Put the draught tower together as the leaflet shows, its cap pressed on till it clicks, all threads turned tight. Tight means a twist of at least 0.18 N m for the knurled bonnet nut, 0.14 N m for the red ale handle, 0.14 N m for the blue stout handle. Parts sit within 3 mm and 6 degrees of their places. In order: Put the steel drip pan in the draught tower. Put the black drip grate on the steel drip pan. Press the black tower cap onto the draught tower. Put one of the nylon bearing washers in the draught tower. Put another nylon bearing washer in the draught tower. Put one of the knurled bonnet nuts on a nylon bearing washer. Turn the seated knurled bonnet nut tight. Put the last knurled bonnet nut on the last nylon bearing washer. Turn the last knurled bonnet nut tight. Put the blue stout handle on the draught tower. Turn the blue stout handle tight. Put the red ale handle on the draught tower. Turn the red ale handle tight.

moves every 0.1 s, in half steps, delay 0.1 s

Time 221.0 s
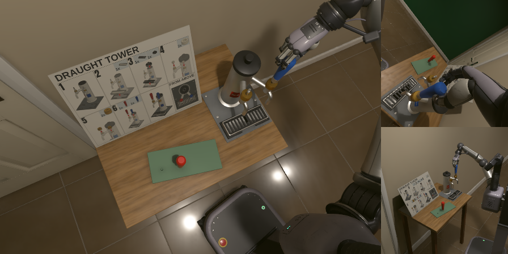C571 R572629341500600500413500451029t512518604i520559605m506560605r492533555e638624313

Rt500504500i499499500
Rt501511498i499496499m500496498r500501498
Rt501517496i499493498m499493497r500500497
hold
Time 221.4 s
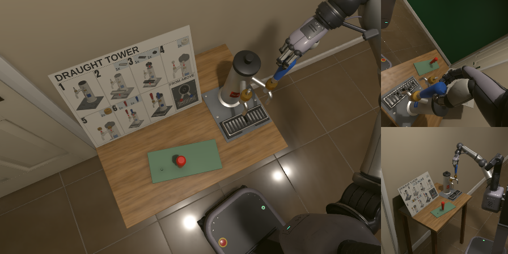C571 R572629341499600500415499447027t513519604i520558605m506559605r492534554e636624313

R498498496499508498500t501516496i499492498m500492498r500500498
R498498496499546498500r500500498
R498498496499592498500r500500498
R499498498502626499500r500500498e596498471
